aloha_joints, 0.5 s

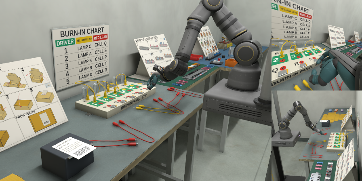R joints -1 37 39 130 66 -65 14, 462 157 107, 55 26 -80, 55 -83 11, 11, tips 14 23 91, 14 57 91, 6 36 62. Torso joints 584. Base. Camera -141 1209 499, 51 -80 -32, -84 -54 2
[-0.015, 0.646, 0.678, 2.267, 1.160, -1.135, 0.252, 0.14, 0.014, 0.023, 0.091, 0.014, 0.057, 0.091, 0.006, 0.036, 0.062, 0.584, 0.000, 0.000, 0.000]

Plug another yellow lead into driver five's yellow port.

[-0.091, 0.884, 0.639, 2.119, 1.250, -1.202, 0.375, 0.14, 0.015, 0.023, 0.090, 0.014, 0.057, 0.092, 0.006, 0.036, 0.062, 0.584, 0.000, 0.000, 0.000]
